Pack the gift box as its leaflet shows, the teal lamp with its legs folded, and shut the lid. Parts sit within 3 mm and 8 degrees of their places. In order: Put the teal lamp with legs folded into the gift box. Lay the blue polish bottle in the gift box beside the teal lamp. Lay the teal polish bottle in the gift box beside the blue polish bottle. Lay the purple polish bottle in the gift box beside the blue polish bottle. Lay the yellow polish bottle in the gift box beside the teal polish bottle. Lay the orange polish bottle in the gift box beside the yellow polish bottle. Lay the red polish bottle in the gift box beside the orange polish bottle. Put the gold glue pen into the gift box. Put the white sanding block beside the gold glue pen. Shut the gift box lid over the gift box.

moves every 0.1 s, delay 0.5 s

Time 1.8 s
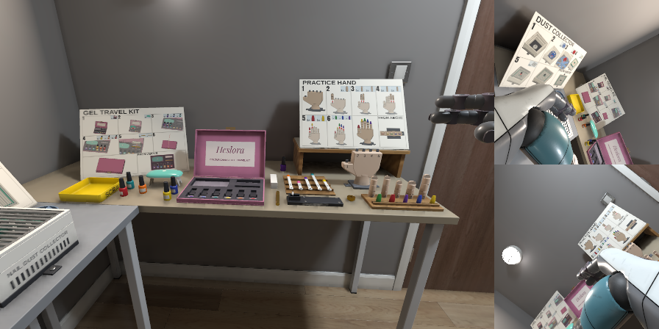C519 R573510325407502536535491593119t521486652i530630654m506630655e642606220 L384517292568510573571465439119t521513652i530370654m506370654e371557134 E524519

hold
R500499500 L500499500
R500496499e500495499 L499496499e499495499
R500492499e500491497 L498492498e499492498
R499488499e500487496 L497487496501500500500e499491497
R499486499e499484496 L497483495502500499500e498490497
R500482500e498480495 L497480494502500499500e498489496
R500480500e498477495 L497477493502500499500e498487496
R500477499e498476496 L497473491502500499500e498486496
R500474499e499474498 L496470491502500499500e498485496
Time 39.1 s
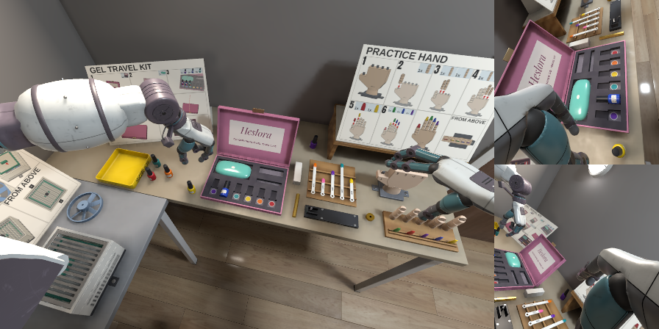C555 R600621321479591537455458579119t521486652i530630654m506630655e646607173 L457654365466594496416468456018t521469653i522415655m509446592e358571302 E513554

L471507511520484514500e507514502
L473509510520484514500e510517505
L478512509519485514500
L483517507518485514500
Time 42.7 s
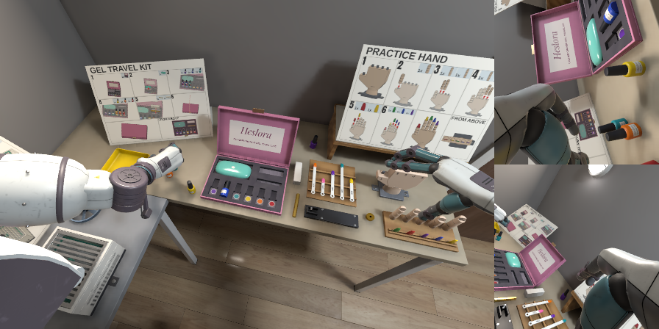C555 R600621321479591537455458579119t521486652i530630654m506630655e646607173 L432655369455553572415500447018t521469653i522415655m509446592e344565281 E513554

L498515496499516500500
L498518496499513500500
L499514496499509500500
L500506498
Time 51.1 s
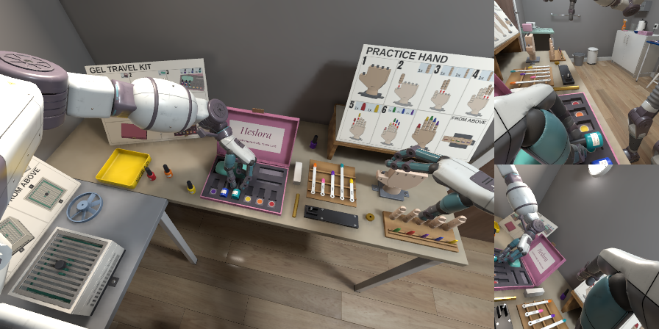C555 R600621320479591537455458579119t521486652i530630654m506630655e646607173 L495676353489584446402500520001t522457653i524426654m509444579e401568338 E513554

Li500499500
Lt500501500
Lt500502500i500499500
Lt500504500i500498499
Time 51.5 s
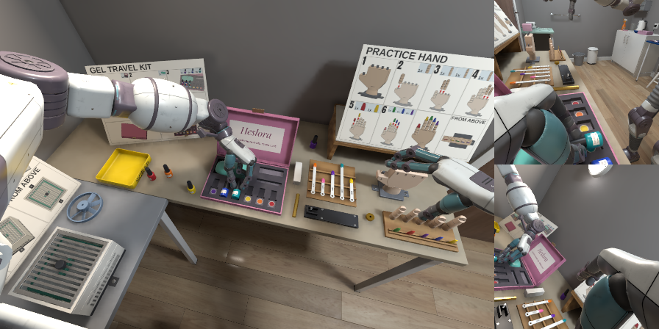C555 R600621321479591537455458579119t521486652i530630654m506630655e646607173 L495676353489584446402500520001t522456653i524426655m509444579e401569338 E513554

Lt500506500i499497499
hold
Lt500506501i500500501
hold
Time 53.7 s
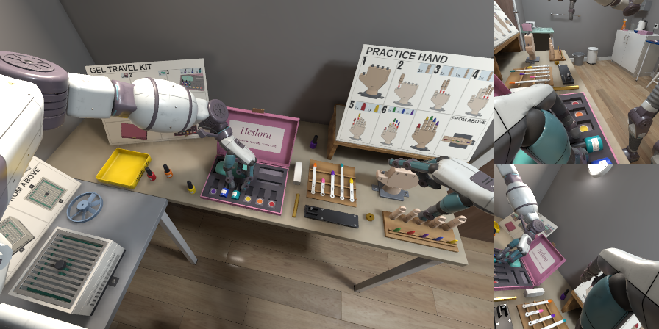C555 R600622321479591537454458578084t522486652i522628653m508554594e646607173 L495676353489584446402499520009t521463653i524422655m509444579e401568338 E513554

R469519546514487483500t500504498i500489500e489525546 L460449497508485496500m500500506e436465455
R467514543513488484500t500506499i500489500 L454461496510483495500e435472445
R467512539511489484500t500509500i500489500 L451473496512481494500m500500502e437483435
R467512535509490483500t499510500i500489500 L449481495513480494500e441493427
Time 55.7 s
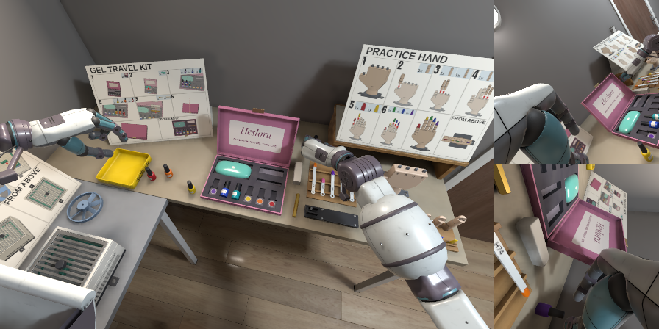C555 R565660390530548582407498536015t522532653i523581655m508554592e616640232 L414619349530591529434542437019t521470653i523415655m508446593e332546223 E513554

hold
hold
R500500501 L500501501
R500500501
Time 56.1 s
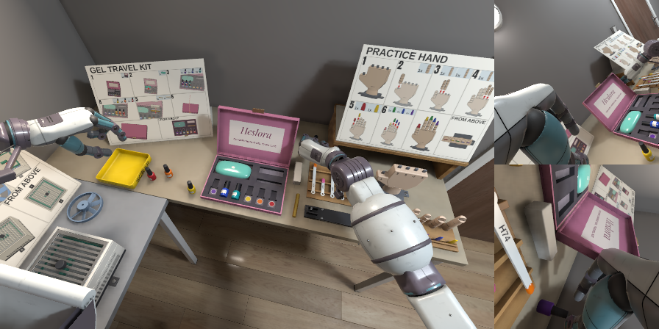C555 R565664393533543584407500537015t522533653i523582655m509554593e611642234 L414619349530591528434542437019t521470653i523415655m508446593e332546223 E513554

hold
hold
R503505504
R505510508
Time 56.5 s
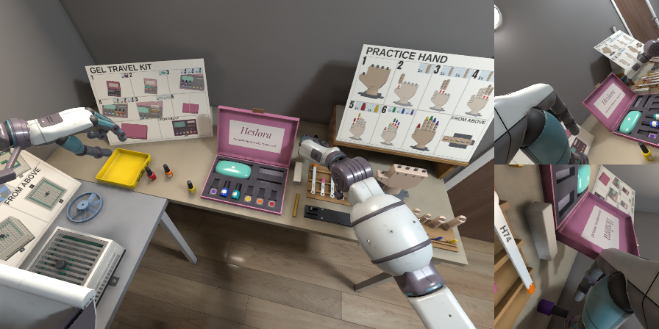C555 R565664393533543584407500537014t522533653i523582655m509554593e611642234 L414619349530591528434542437019t521470653i523415655m508446593e332546223 E513554

R505511510
R504509509
R504508509
R504506509 L500500500501500499500
R503505508
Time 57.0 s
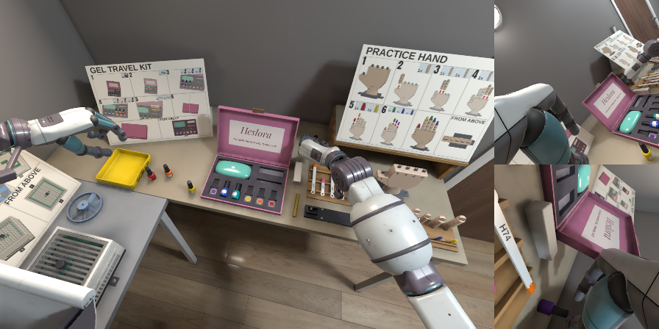C555 R566665395533543584407500537014t522533653i523582655m509554593e611642236 L414619349530591528434542437019t521470653i523415655m508446593e332546223 E513554

R503505507t500502500i500499500 L500500500500500500500
R501503506t499505500i500495500 L500500500
R500501504t500508500i501492500
R499502502
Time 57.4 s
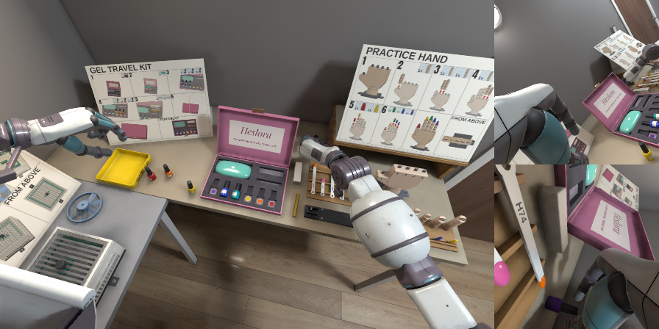C555 R568669398533544584407500537014t522533653i523582655m509554593e612641238 L414619349530591528434541437019t521470653i523415655m508446593e332546223 E513554

Rt500504499i500496499m500500499
R499500501t499500500i500499500m500500499
hold
R500500500t500503499i500496499
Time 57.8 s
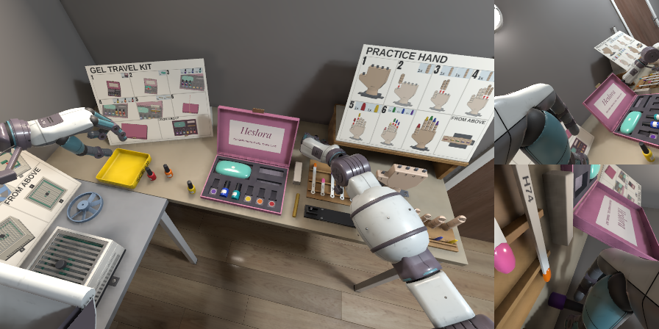C555 R569670402533543584407500537012t522535653i523581655m509554593e612640241 L414619349531591529434542438019t521470653i523415655m508446593e332547223 E513554

Rt501509498i501491498m500500496
Rt501512497i502489497
Rm500500496
Ri502490497m500500496
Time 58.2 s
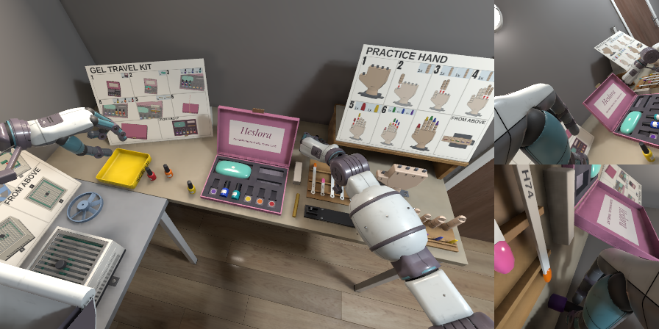C555 R568671403533543584407500537004t521541653i524575655m509554592e612640242 L414619349531591529434542438019t521470653i523415655m508446593e332547223 E513554

R500499500t501510497m500500496
Rm500500496
Rm500500496
hold
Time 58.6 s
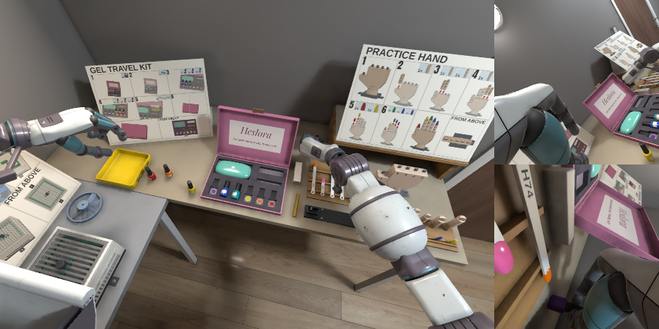C555 R568671403533543584407500537000t521543653i524573655m509554589e612640242 L414619349531591529434542438019t521470653i523415655m508446593e332547223 E513554

Rt502510497m500500496
R498494496499500500500
R497482489496499500500e503500494
R494471476492499500500m500501498e510497491
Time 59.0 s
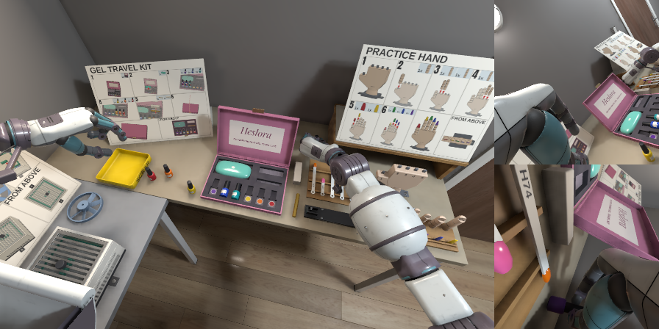C555 R568671402533544584407500537000t521543653i525572655m509555585e612640242 L414619349531591529434542438019t521470653i523415655m508446593e332547223 E513554

R490466460487498500500e518493488
R485466451483497501500
R479467450481497503500
R468472459480499506500
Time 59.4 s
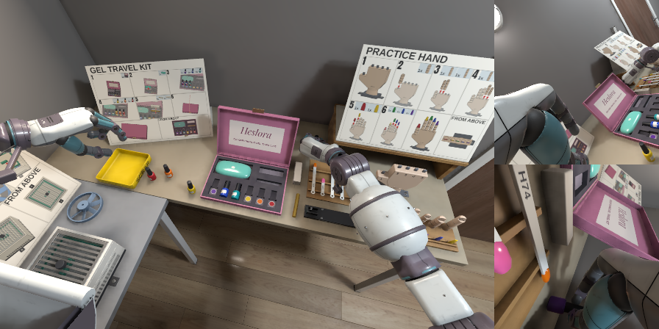C555 R568669401533545583407501537000t521543653i525572655m509555580e612640241 L414619349531591529434542438019t521470653i523415655m508446593e332547223 E513554

R454479474479501510500
R443486487478502514500e469509535
R438491495479503517500e460511537
R437495498480503517500e457510536
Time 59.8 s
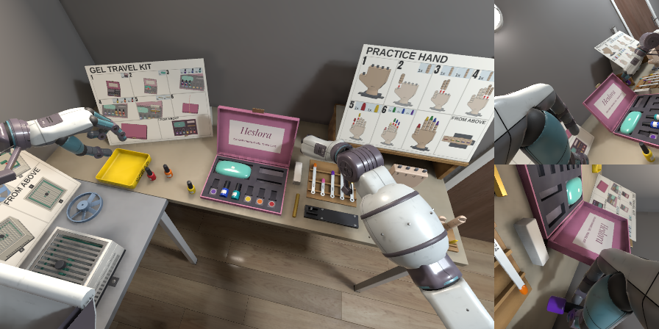C555 R563655383530560574406507532001t521543653i525572655m509556578e620636237 L414619349531591529434542438019t521470653i523415655m508446593e332547223 E513554

R438497498480501517500e456508534
R439501496479499515500
R440507494477495514500
R441514492476492512500e472493534
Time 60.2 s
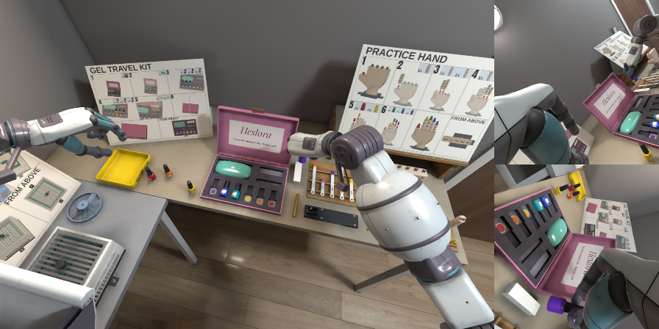C555 R546648372521580556405503531001t521543653i525572655m509556578e614637245 L414619349531591529434542438019t521470653i523415655m508446593e332547223 E513554

R443518491476490511500e485485537
R448521492477490509500e495478540
R454525493478493506500e490480536
R462528494480497503500e477489526
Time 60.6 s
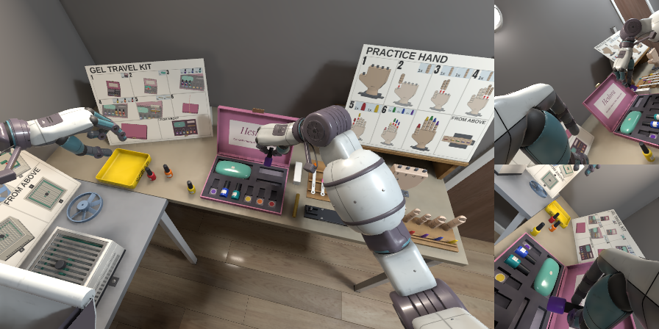C555 R515649368498597524406490534001t521543653i525572655m509556578e591641263 L414619349531591529434542438019t521470653i523415655m508446593e332547223 E513554

R467530494482499500500
R473529495484501497500
R479525498487502496500t503510497
R487518499492502497500
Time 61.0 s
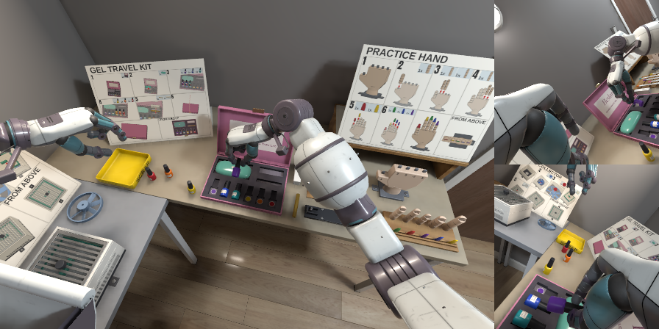C555 R490657363485598488404488525001t521543653i525572655m509556578e585633279 L414619349531591529434542438019t521470653i523415655m508446593e332547223 E513554

R495508499
hold
hold
R500500500500500500500
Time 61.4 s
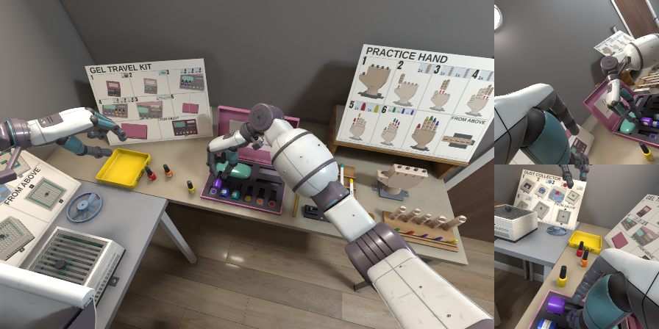C555 R478668360486592464404495526001t521543653i525573655m509556578e575632284 L414619349531591529434542438019t521470653i523415655m508446593e332547223 E513554

hold
hold
hold
R500505501502500500500
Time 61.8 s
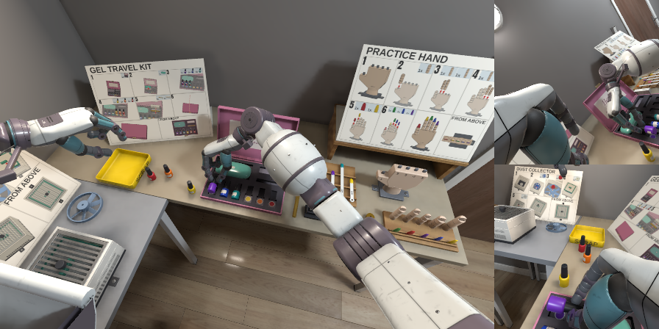C555 R475672359488590458404500528001t522543653i525573655m509556578e571631286 L414619349531591529434542438019t521470653i523415655m508446593e332547223 E513554

R500508501503500499500
R500507500
R499504499
hold
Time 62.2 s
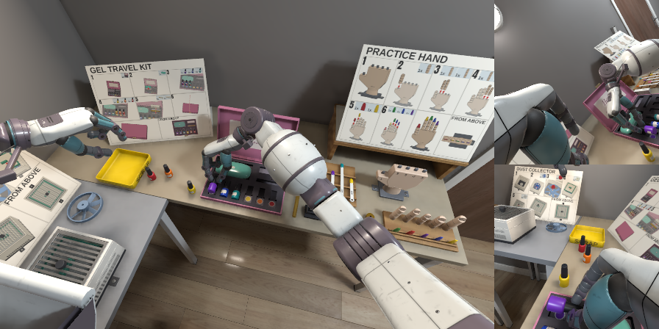C555 R475672359488590458404500528001t522543653i525573655m509556578e571631286 L414619349531591529434542438019t521470653i523415655m508446593e332547223 E513554

Rt502507498i500492497
Rt501502499i500497499
Rt500499500i500501500
hold
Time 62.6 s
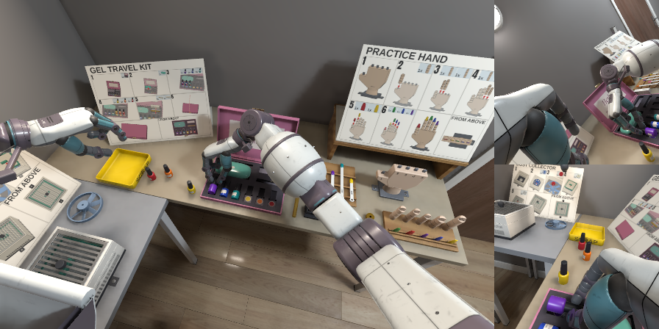C555 R475675359488591460404500528001t522543653i525573655m509556578e571632285 L414619349531591529434542438019t521470653i523415655m508446593e332547223 E513554

Ri500501500
Rt500499500i500501500
Rt500497500i500503500
Rt500495500i500504500
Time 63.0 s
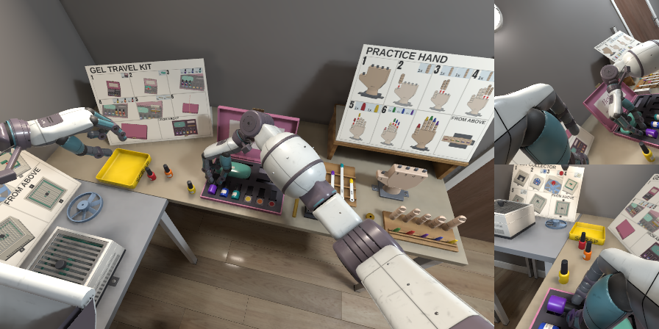C555 R475675359489591460404500528001t522542653i524573654m509556578e571632285 L414619349531591529434542438019t521470653i523415655m508446593e332547223 E513554

Rt500496500i500503500
Rt500498500
hold
hold
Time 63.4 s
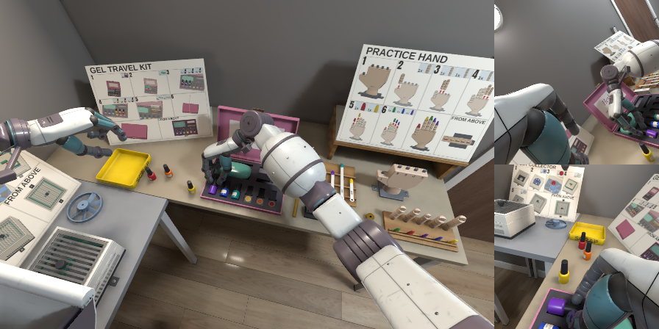C555 R475675359489591460404500528003t521541653i524575655m509556578e571632285 L414619349531591529434542438019t521470653i523415655m508446593e332547223 E513554

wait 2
R497486497503500499500t500496500i499504500m500499505
R492471494508501497500t500494500i498507500m500499507
R487460490514502493500m500500507
R483459487518503491500m500500503
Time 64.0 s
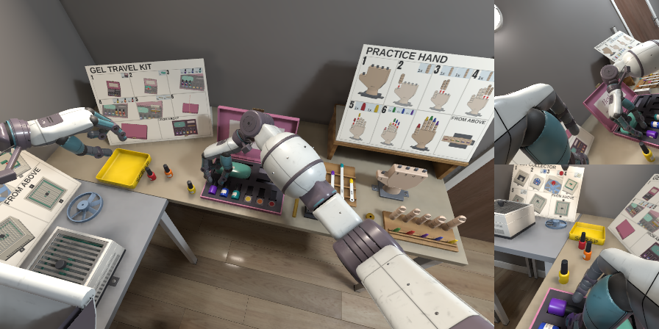C555 R475675359489591460404500528009t521537653i524578655m509556578e571632285 L414619349531591529434542438019t521470653i523415655m508446593e332547223 E513554

R481468486521504490500m500498505
R481482485523504489500t500499501m500498505
R482493485524504489500
R483497487524503489500m500500503
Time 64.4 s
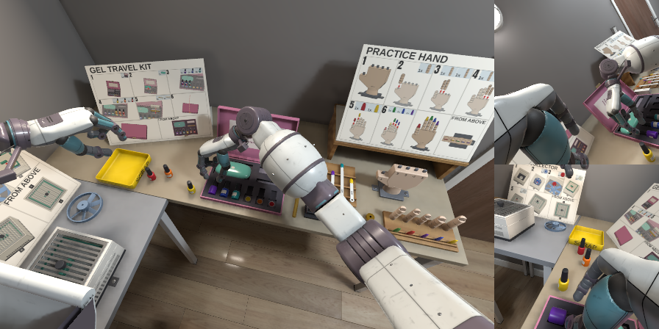C555 R472665357493596471404502529017t521532653i523584655m509555585e574632284 L414619349531591529434542438019t521470653i523415655m508446593e332547222 E513554

R483500487524503488500m500501502
R482501486524504488500m500501502
R482502486524504489500
R482503487525503488500m500501501
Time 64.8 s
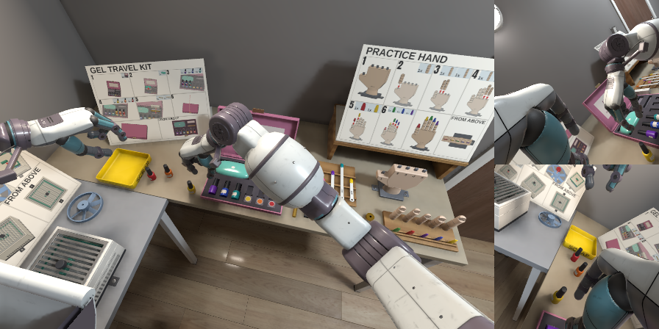C555 R464656352507600505407505536018t521531653i522585655m509553590e576633283 L414619349531591529434542438019t521470653i523415655m508446593e332547223 E513554

R482505487525503488500
R483507487524504488500
R484511489524504488500
R486516490524504488500
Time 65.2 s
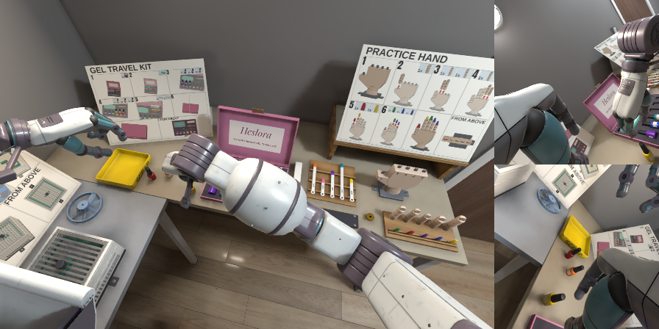C555 R459655348522591534410506543018t521531654i522585655m509553592e572635281 L414619349531591529434542438019t521470653i523415655m508446593e332547223 E513554

R489519492520503490500e484505495
R493519495515502492500e488503497
R497513498509501495500e493501498
hold
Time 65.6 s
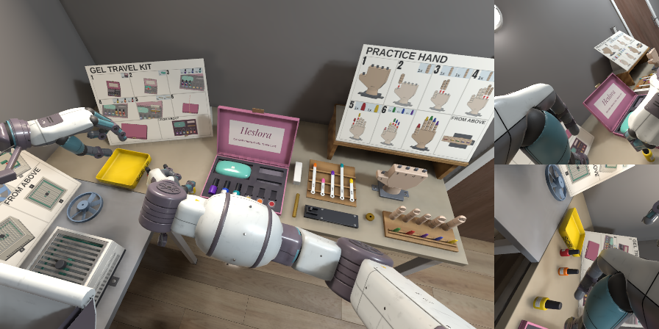C555 R452656344538569562413503550019t521531654i522585655m509554593e565638278 L414619349531591529434542438019t521470653i523415655m508446593e332547223 E513554

hold
hold
hold
hold
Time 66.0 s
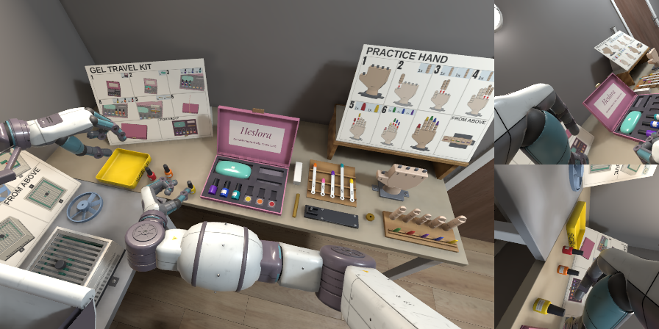C555 R448663341548544576416500554019t521531654i522585655m509554593e557641274 L414619349531591529434542438019t521470653i523415655m508446593e332547223 E513554

R503510507
R506519513
R509519515
R509513514t500503500i500498500
R506507510t500507500i500495500
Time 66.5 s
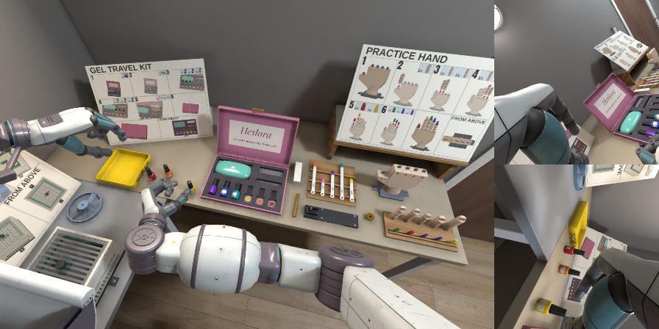C555 R448663342548544576416500554019t521531654i522585655m509554593e557641274 L414619349531591529434542438019t521470653i523415655m508446593e332547223 E513554

R502503504t500510500i501491500
R500501501t500511500i501489500
R501501501t500505500i501494500
R501501502t500505500i501495500
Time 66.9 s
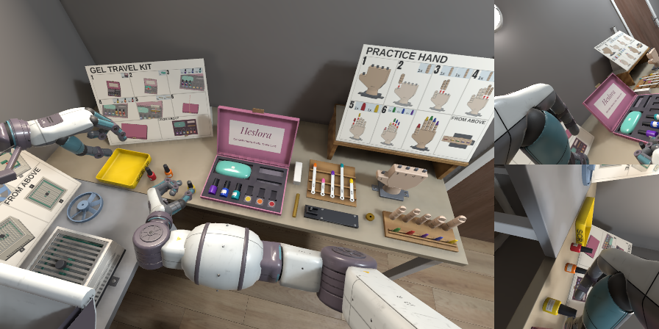C555 R451669347549544576416500554019t521531654i522585655m509554593e560641274 L414619349531591529434542438019t521470653i523415655m508446593e332547223 E513554

Rt500503499i500497499
Rt501508498i501493498m500500497
Rt502511496i502489496m500499496
Ri502490497
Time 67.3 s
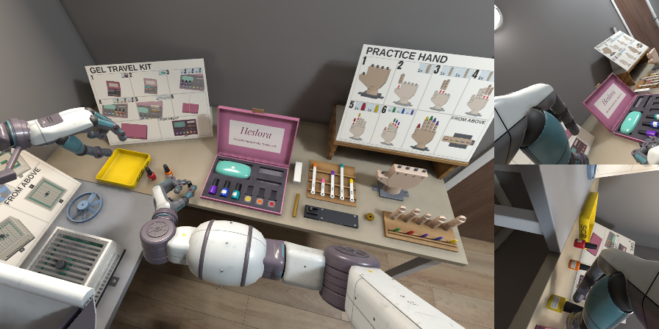C555 R452671349548544576416500554003t521541654i524576655m509554593e560640275 L414619349531591529434542438019t521470653i523415655m508446593e332547223 E513554

Rt502511497i502488497m500500496
R501498500t501512497m500500496
R504485501498500501500m500500496e506496507
R507471501494499503500t501511496m500500496e511493510
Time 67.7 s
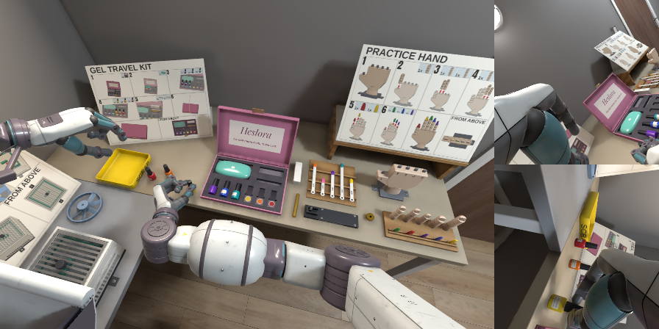C555 R452671349548544576416500554001t521543654i524574655m509554592e560640275 L414619349531591529434542438019t521470653i523415655m508446593e332547223 E513554

R516460503487498506500t502509497i501491497m500500496e520491511
R525457503480498509500t502507498i501492498m500500496e528489510
R531466504477497511500i501493497m500500497e533489508
R534479504475496511500m500501497
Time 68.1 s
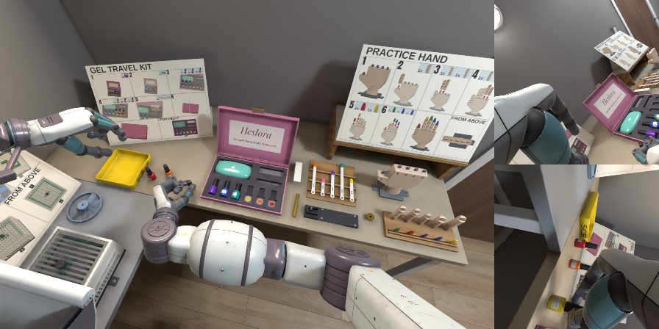C555 R453670349548544576416500554000t521544653i524573655m509554586e561640276 L414619349531591529434542438019t521470653i523415655m508446593e332547223 E513554

R536490504475496511500i501493498
R536492506475497512500t502509498i501492498m500502499
R536495505474497512500t502512497i501489497
R536497505474497512500
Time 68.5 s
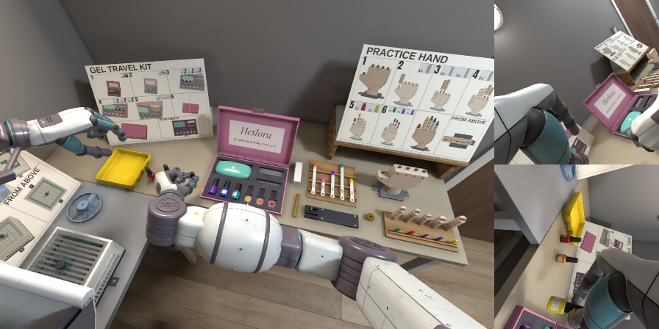C555 R460655350540564565414503550000t521543653i524573655m509554581e573635280 L414619349531591529434542438019t521470653i523415655m508446593e332547223 E513554

R536499506474497512500t502511497
R536501506474497512500t502509497i502490497
R536503506474496512500i502491497
R536508506474496512500t502508498
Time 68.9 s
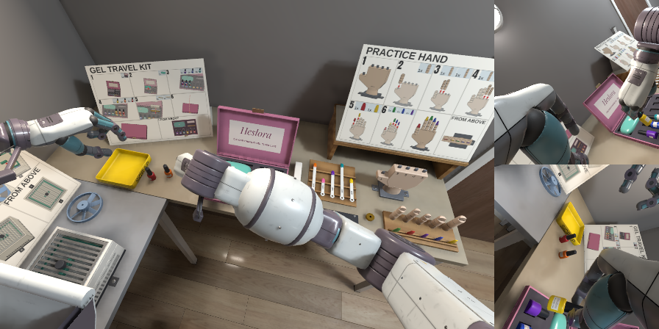C555 R473651350527586543410506544000t521543653i524573655m509555579e584632280 L414619349531591529434542438019t521470653i523415655m508446593e332547222 E513554

R534518507475497512500i501492498
R530527506477497511500t502510497i501490497
R524532503482498508500
R517532503488499506500
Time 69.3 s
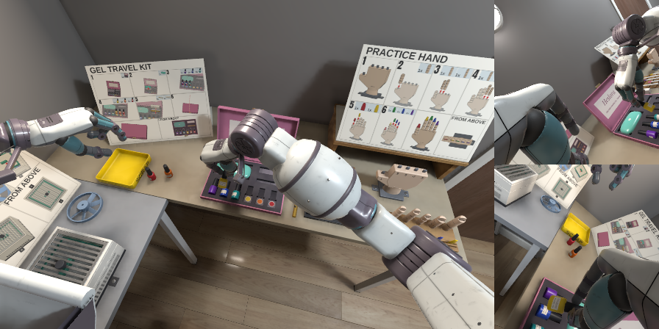C555 R489651351508600504407506536000t521544653i524573655m509556579e599627280 L414619349531591529434542438019t521470653i523415655m508446593e332547223 E513554

R511531501491499504500t502509498i501491497
R508526501493499503500
R504515501
R501505500499500500500t502509498i501492498
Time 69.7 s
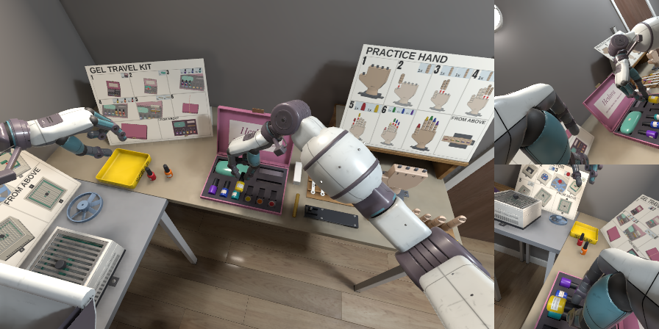C555 R502660352493595470404502529001t521544653i524573655m509556579e601627278 L414619349531591529434542438019t521470653i523415655m508446593e332547222 E513554

Rt502508498
hold
R500501500t502506498i501493498
R499504501500498500500t502505498i501494498m500499501
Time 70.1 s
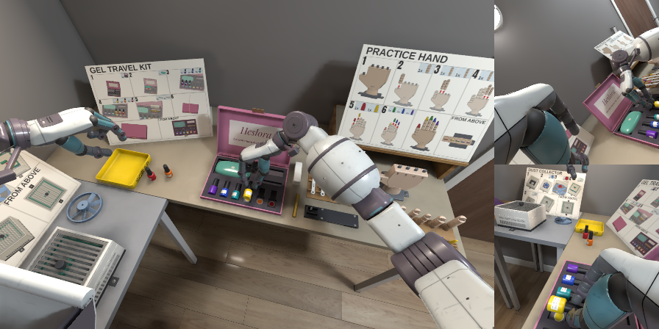C555 R506671352488590459404500528001t521543653i524573655m509556579e599629277 L414619349531591529434542438019t521470653i523415655m508446593e332547223 E513554

R498507502500497500500i501495499m500499502
R498507502t501505499m500499503
R500506500t501508498i501493498
R500503499t501508498i501491497m500501500
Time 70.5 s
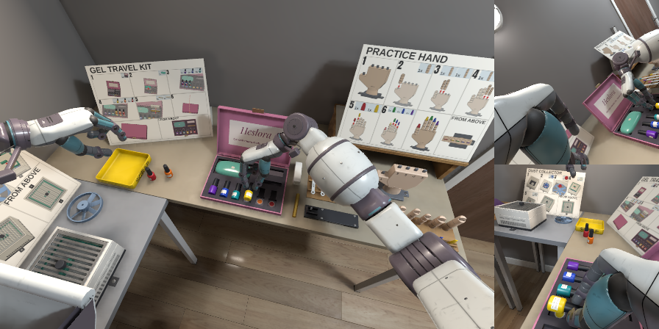C555 R506672352488590458404500528001t521544654i524573655m509556579e599629277 L414619349531591529434542438019t521470653i523415655m508446593e332547223 E513554

R500501499m500501498
hold
Rt501506499i501494499
Rt500502500i500498500m500500501
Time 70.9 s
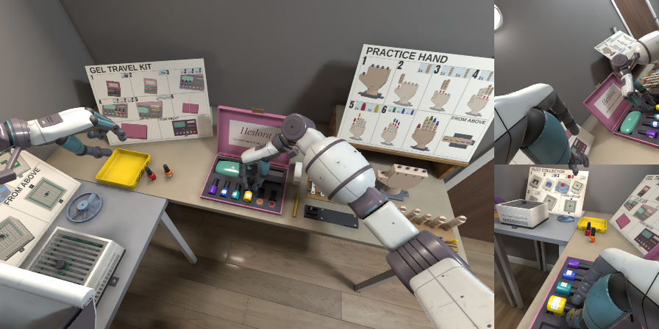C555 R506675353489590457403500525001t522543653i524574656m509555581e597629278 L414619349531591529434542438019t521470653i523415655m508446593e332547222 E513554

R500500499t500499500i500501500
hold
hold
Rt500498500i500502500
